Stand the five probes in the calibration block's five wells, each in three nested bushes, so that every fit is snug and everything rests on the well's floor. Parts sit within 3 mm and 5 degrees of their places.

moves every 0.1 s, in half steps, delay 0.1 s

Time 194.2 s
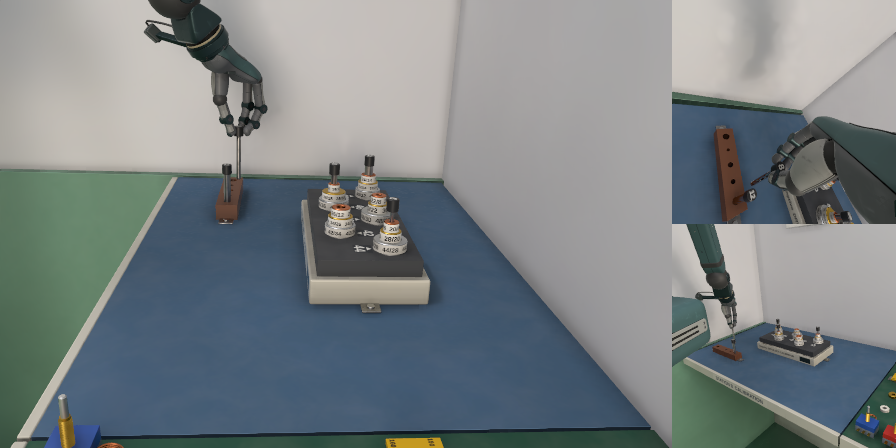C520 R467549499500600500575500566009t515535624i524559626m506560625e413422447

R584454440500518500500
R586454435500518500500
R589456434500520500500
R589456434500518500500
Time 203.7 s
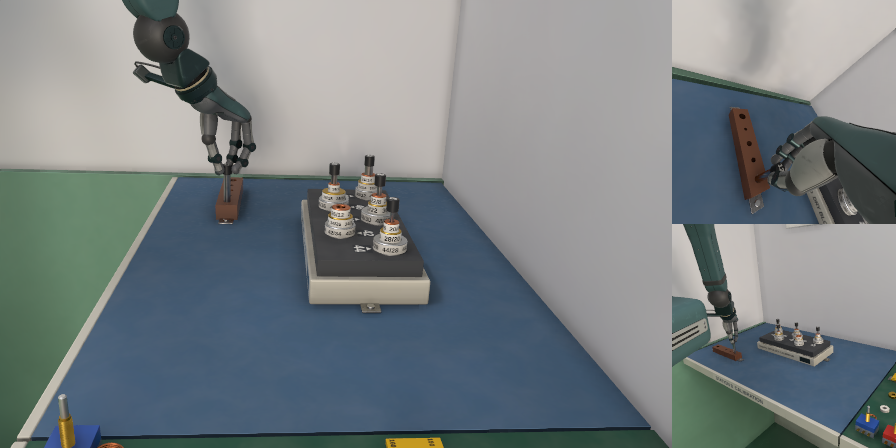C520 R459567497500600500574500568009t515534625i524557626m507559625e416433453

Rm500498499
hold
hold
R500488500
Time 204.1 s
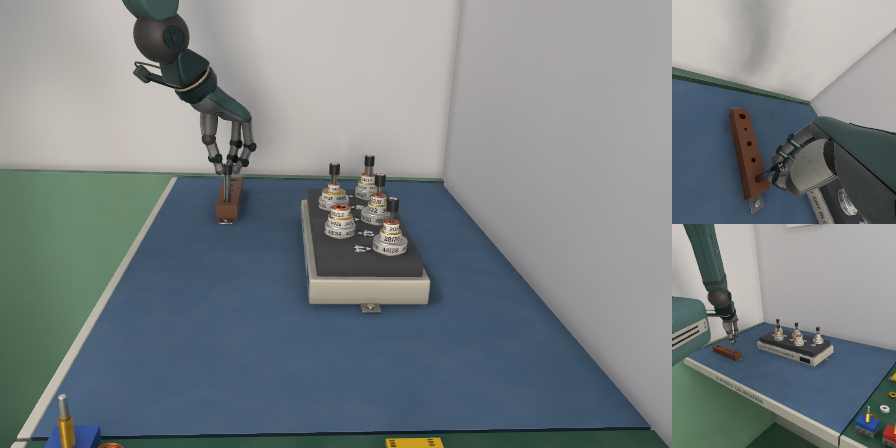C520 R459567497500600500574500568009t515535625i524557626m507560625e416433453

R500476500
R501458498i499496499
R504446493
R521444477500506500500
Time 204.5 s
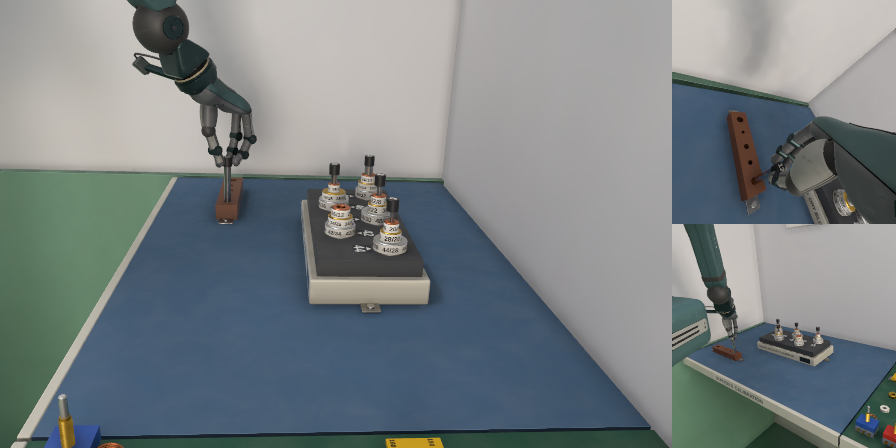C520 R460561497500600500574500568009t515535625i524557626m507560625e414426450

R539454455500512500500t501506498
R555464439500518500500
R564470430500520500500
R568474423500520500500
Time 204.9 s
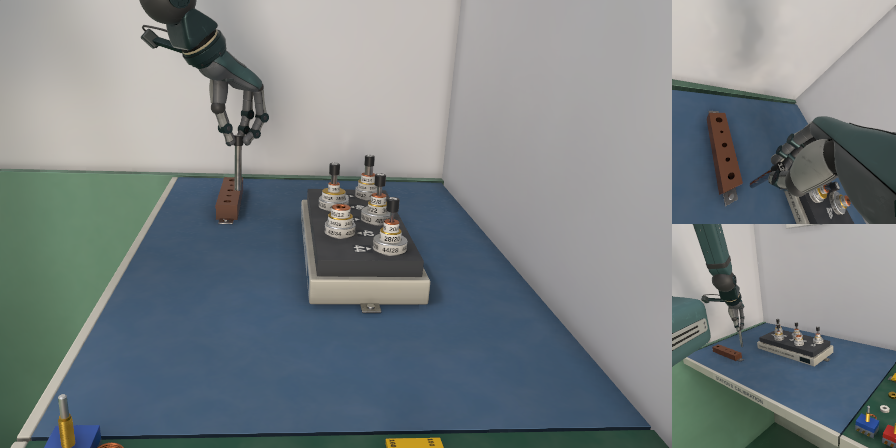C520 R468552488500600500580500560009t515535624i524557626m507560625e416420442

R572474420500520500500i499495498
R573474418500520500500t502507499m499497499
R573474418500520500500
R573472418500520500500
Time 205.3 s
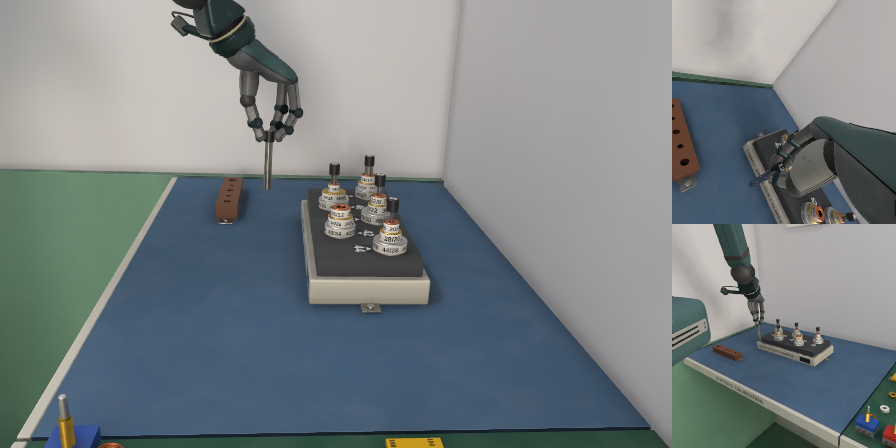C520 R483547472500600500588500548008t515534625i524557626m506559625e420418432

R573474418500520500500
R570474419500518500500
R565476424500518500500
R557478435500514500500
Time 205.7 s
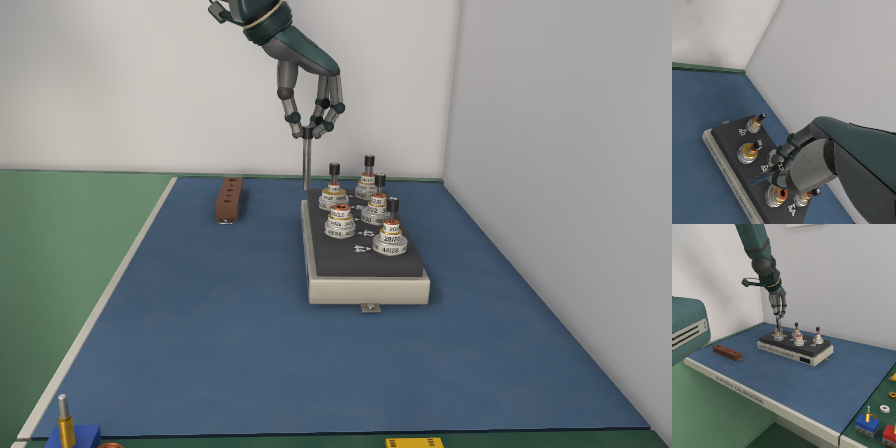C520 R497541456500600500594500535008t515535625i524557626m506559625e423417423

R546484447500512500500
R531490462500508500500
R520494475
R509496487
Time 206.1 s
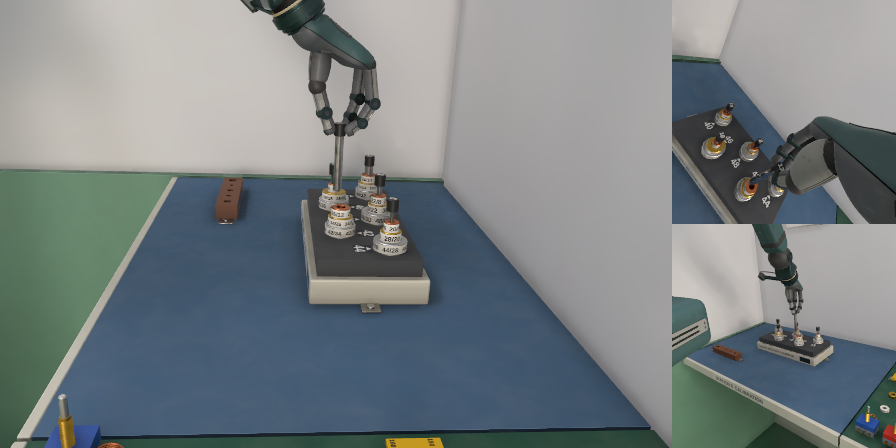C520 R506538447500600500596500527008t515535625i524557626m506559625e425418419

hold
R501498498500500500500
hold
R500500500
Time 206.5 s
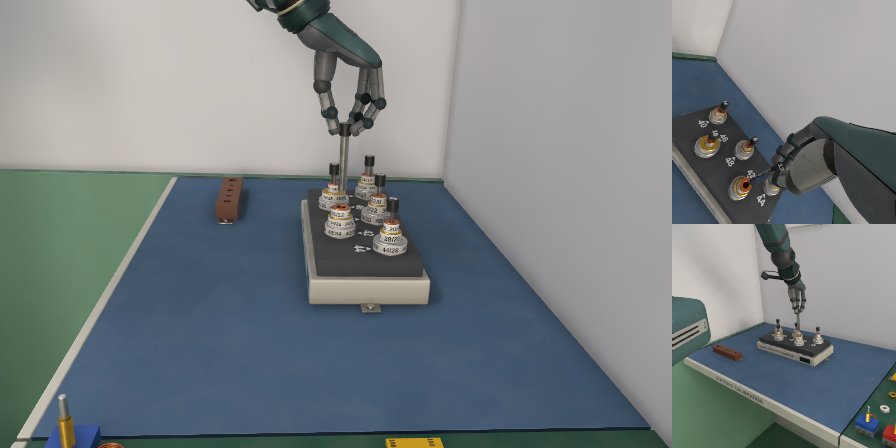C520 R507538446500600500596500527008t515535625i524557626m506559625e425418419

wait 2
R500508500
R500516500
R500522500
R497524501
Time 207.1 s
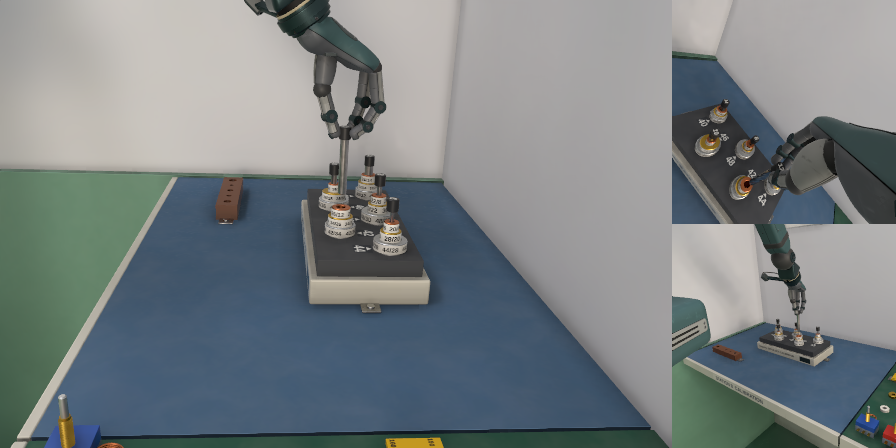C520 R507540446500600500596500527008t515535625i524557626m506559625e426420419

R497520501
R500514500
R500510500
R500510500
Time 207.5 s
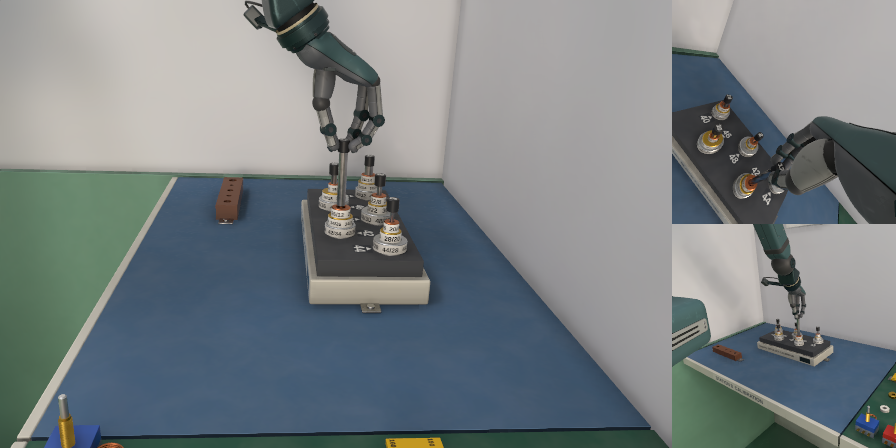C520 R506544446500600500596500527008t515535625i524557626m506559625e428422420

R500506500
Rt500507498m501499500
hold
hold
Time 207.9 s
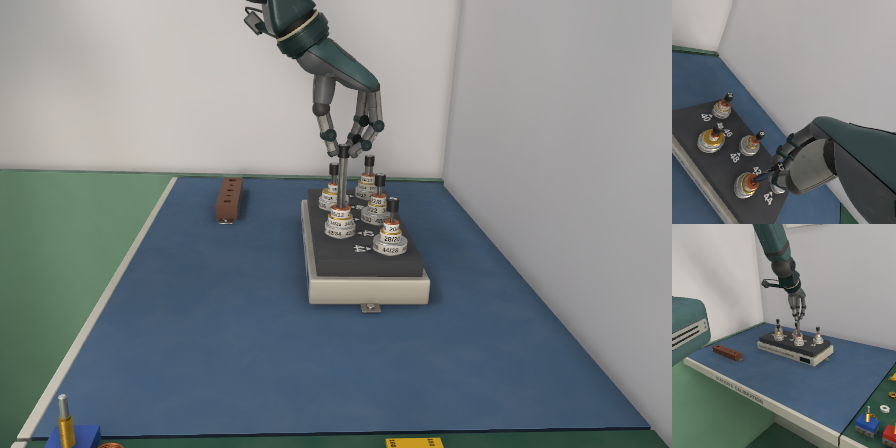C520 R506545446500600500596500527008t514535625i524557626m506559625e428422420

R498508499
R498518499
R499532502
R499542502
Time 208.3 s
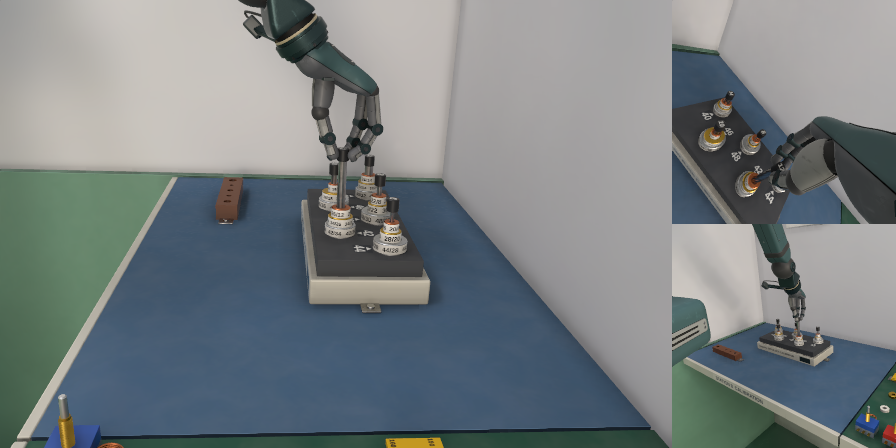C520 R506547446500600500596500527008t514535625i524557626m507560626e429425420

R500546500t502507498m500497499
R500544500
R500532500
R500520500t502505498i499497499m500498499
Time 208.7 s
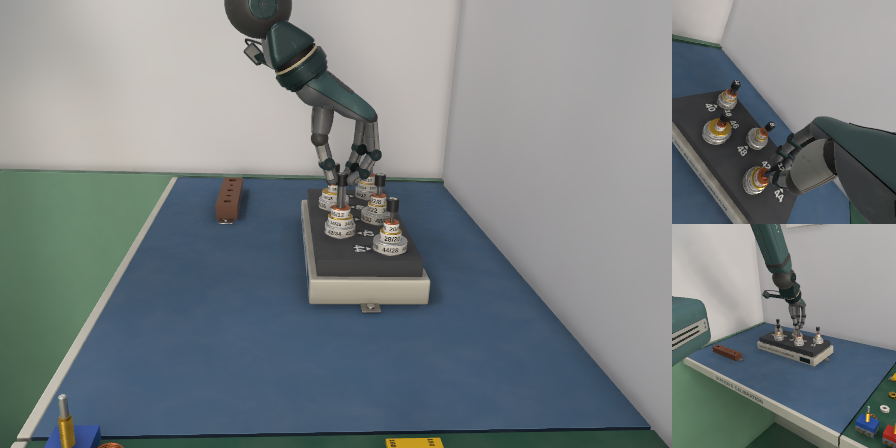C520 R506557446500600500596500527008t514535625i524557626m507559625e433431421

R500510500t500502500i500499500m500499500
Rt500499500i500501500m500501500
Rt500497500i500503500m500504500
Rt500495500i500505500m500506500
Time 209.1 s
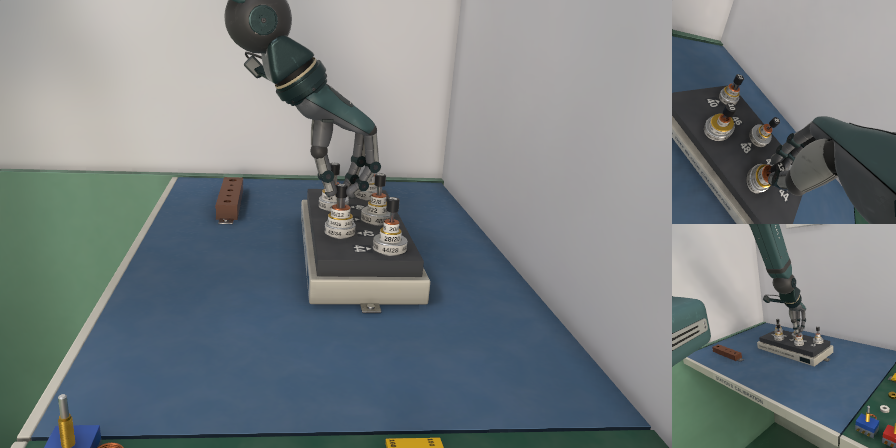C520 R506559446500600500596500527011t514533625i525558626m507560626e433432421

Rt500494500i500508500m500507500
Rt501497500i500505500m500502500
hold
hold
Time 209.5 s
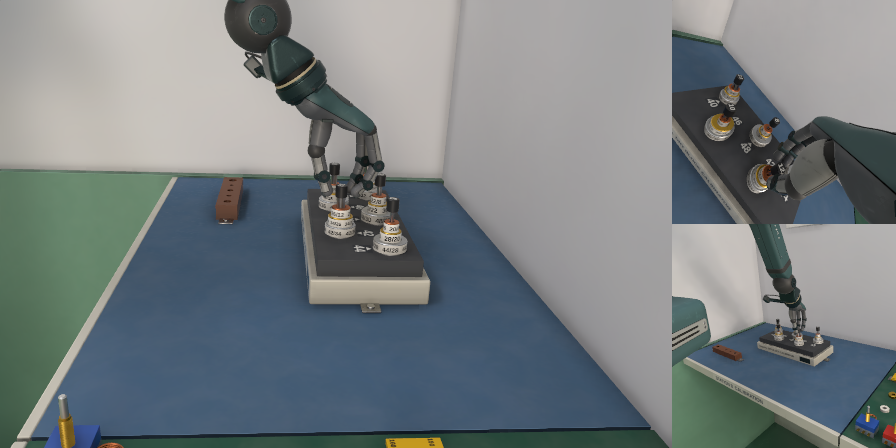C520 R506559446500600500596500527022t515528625i524565626m507566625e433432421

hold
R500488500
R498472499
R493450496
R483436489t500496500i499504500m500504500
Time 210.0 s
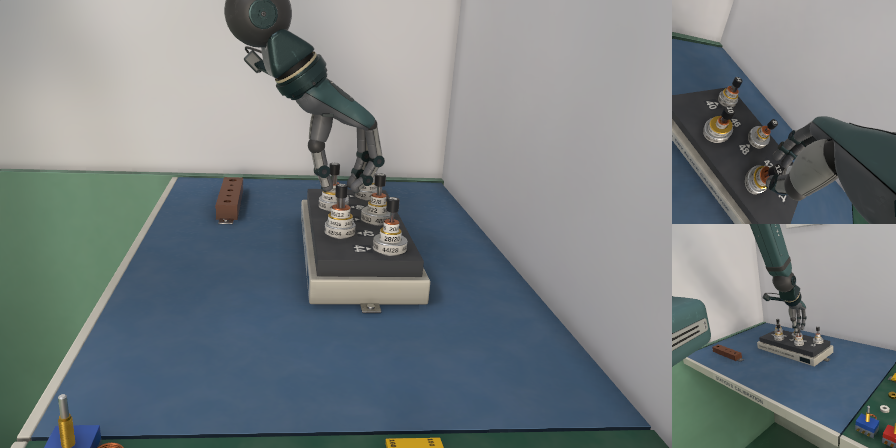C520 R506555446500600500596500527022t515528625i524565626m507565625e431428421

R458446469500504500500t500484500i499516500m500516500
R433466451500506500500t500484500i500516500m500516500
R415488442500508500500i500511499
R412500440500508500500
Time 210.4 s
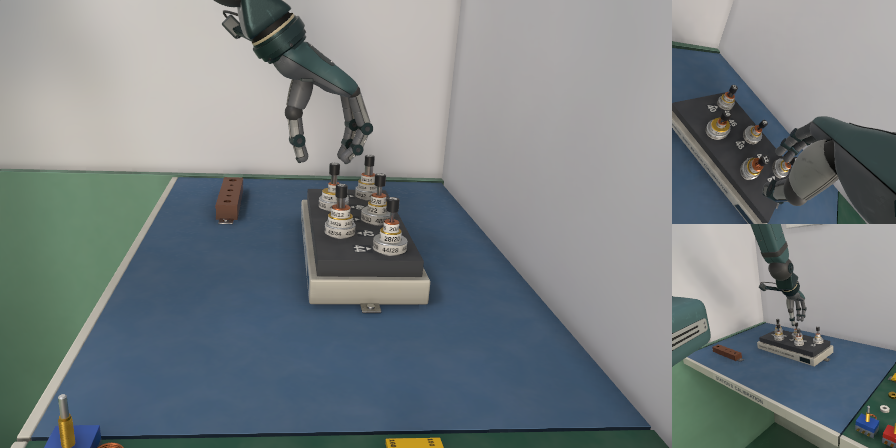C520 R496545439501600500597499524050t515515625i524580626m507580626e424416416

R421506445499508502500
R437506453499506502500
R457506466499506502500
R475502480
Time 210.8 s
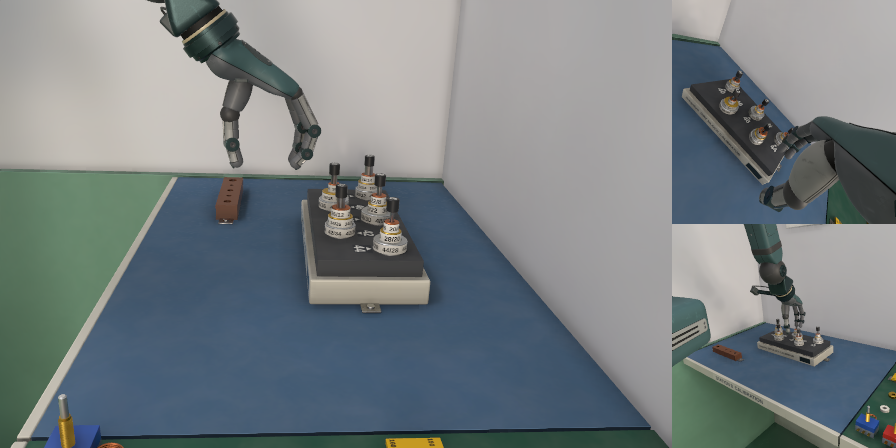C520 R481546428501600500598499519055t515512625i524582625m507582625e421411412

R487502491
hold
hold
R501500498
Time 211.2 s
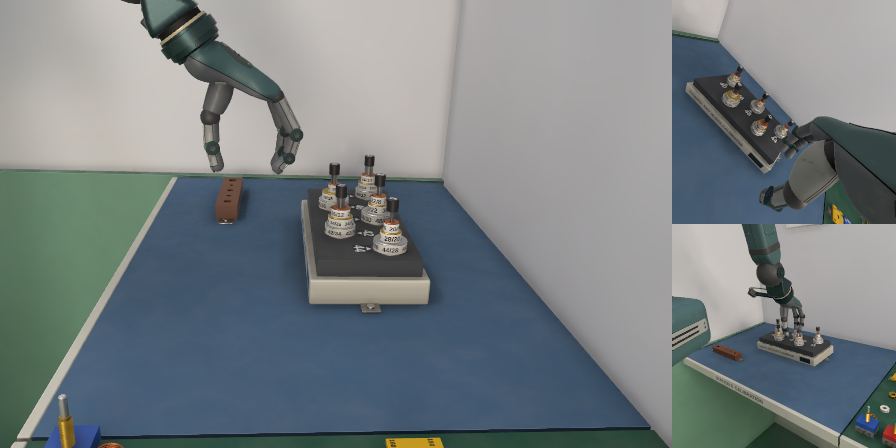C520 R478546426500600500598500518055t515512625i524582625m507582625e421411412

hold
hold
hold
hold
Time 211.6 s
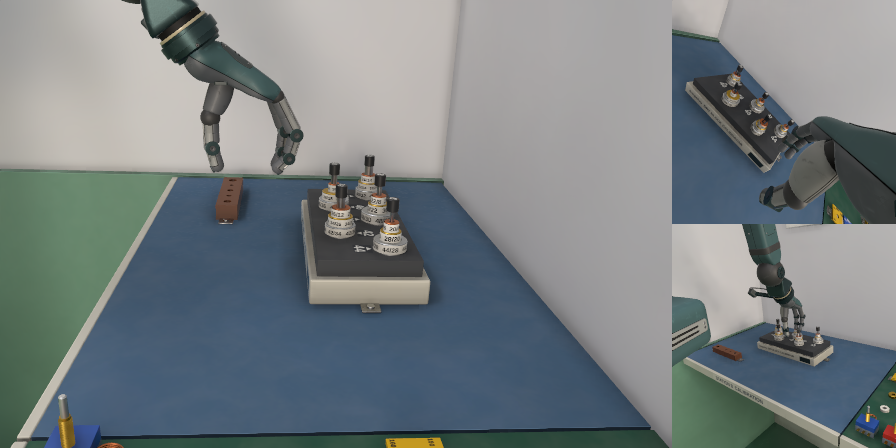C520 R478546426500600500598500518055t515512625i524582625m507582625e421411412

hold
hold
hold
hold
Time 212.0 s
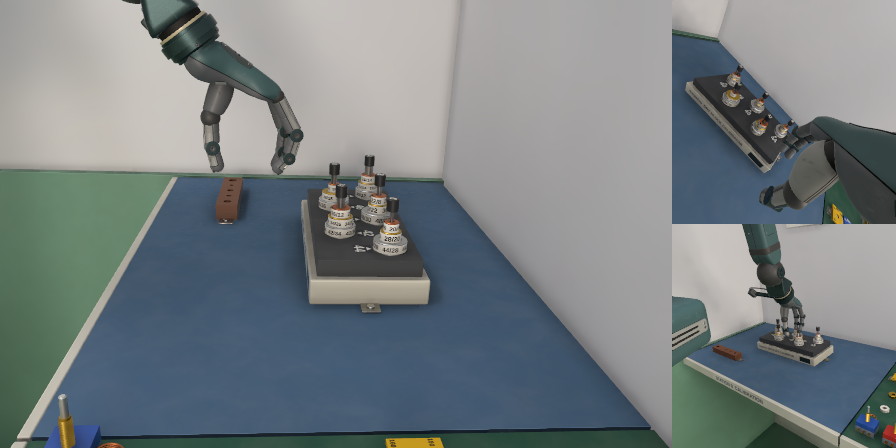C520 R478546426500600500598500518055t515512625i524582625m507582625e421411412

done
